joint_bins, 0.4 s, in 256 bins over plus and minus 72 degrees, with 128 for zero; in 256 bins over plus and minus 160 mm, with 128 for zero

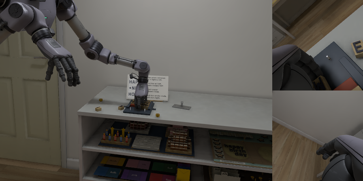R joints 12 36 131 -147 99 -157, 430 -247 345, 0 0 -100, 100 0 0, 96, tips 15 -12 123, 26 105 124, 5 106 125, -16 106 122, -40 102 103. L joints 9 36 66 61 -80 -96, 383 508 33, -3 22 -98, -22 95 22, 30, tips 16 -23 124, 22 -68 125, 5 -68 126, -12 -42 56, -28 -39 51. Torso joints 783. Base. Camera 1031 -959 558, -40 88 -26, 90 42 4

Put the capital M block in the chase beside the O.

128 128 128 128 128 128 255 128 128 128 128 128 128 128 128 128 128 128 128 128 128 128 128 128 128 128 128 128 94 128 131 128 128 126 128 128 126 128 128 128 128 128 128 128 128 128 128 128
